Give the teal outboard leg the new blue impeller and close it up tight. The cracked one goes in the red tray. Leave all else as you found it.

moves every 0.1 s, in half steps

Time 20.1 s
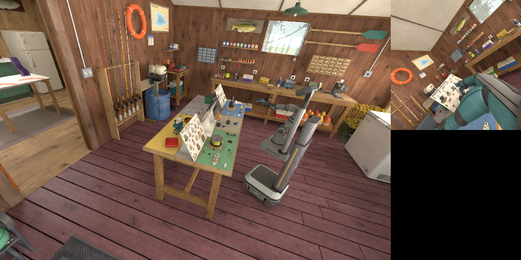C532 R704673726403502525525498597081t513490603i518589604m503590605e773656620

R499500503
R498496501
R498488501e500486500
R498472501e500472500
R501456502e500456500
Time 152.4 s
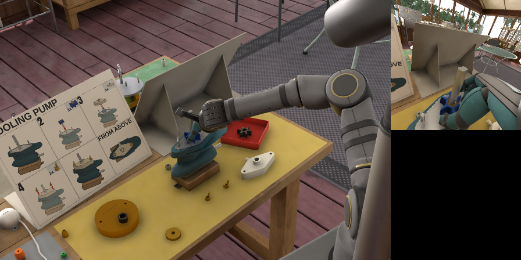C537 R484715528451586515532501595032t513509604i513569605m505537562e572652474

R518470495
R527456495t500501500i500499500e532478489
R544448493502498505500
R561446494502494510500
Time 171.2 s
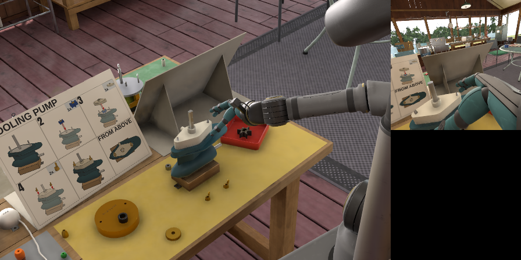C537 R499701522421561504504500600081t513490603i518589604m503587606e607655466

hold
R504500497501496498500t500503501i500497501m500498500
R505502494503492495500t500506502
R509506487506486492500t500506501i500496501m500495500
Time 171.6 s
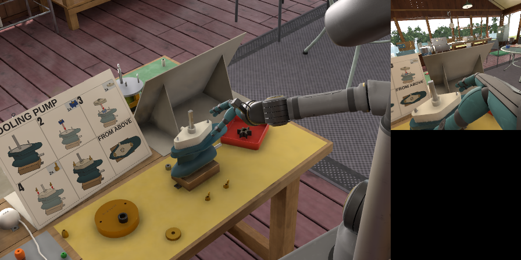C537 R499701521422562502502499600081t513493604i518587605m503587605e607654465

R512510479509480487500t500507501i500494501m500496500
R514514471513472482500i500495500m500496500
R516518468515466478500t500504500i500495500m500495500
R513522464518462478500t500503500i500496500
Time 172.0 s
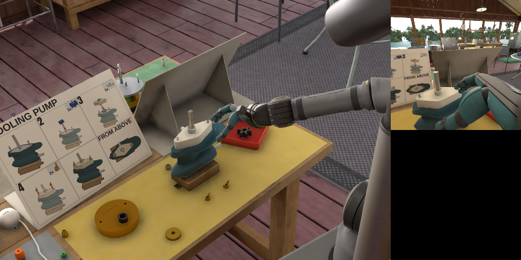C537 R502704517428569496487493599069t513499605i518580605m503582605e608650462

R510528465519462476500t500503500i500496500m500493500
R509532464519460476500t500503500i500496500m500495500
R506536465517460475500t500506500i500494500m500493500
R503536466517460475500t500503500i500496500
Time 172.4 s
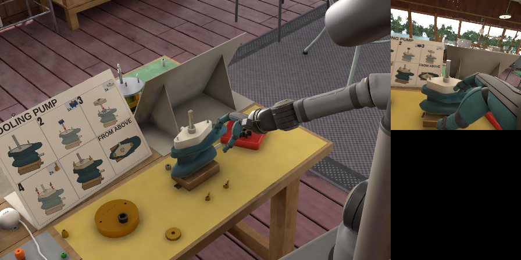C537 R503709511439579489466486593058t513504605i518574606m504575605e605644459

R503536466517460475500t500505500i500494500m500495500
R502536465517460475500m500495500
R502538465519460476500t500505500i500496500m500495500
R498538468519460476500t500503500i500495500m500495500
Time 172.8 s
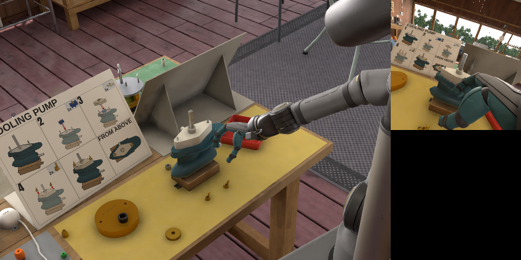C537 R504715506453587486445483582049t513508605i518569606m504569605e600639458

R495540473519462476500t500503500i500495500m500495500
R488540479517462475500t500503500i500495500m500495500
R483542485517460475500t500504500i500495500m500495500
R477542489517460475500
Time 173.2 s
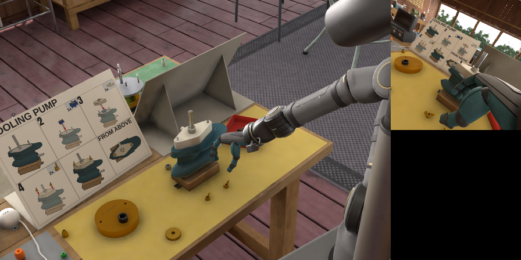C537 R503722502468594486427485567039t513512605i518563606m504563605e592636459

R474544494519460476500t500504500i500496500m500496500
R471544495519460474500t500505500
R470544497519462474500i500497500m500497500
R469544496519462474500t500505500
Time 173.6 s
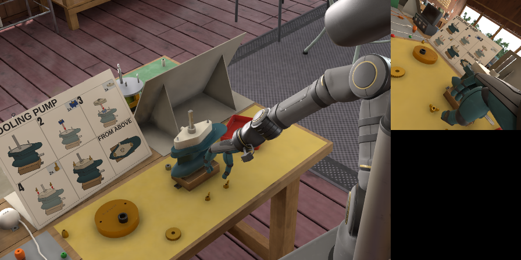C537 R499729501483598490413490548031t513516605i518560606m504560605e581636461

R469542496519462476500t500503499i500497499
R471540495518464478500t500508498i500495499m500497499
R476536495514468480500t500502500i499500500m500500499
R482528496512476486500i500501500m500501500
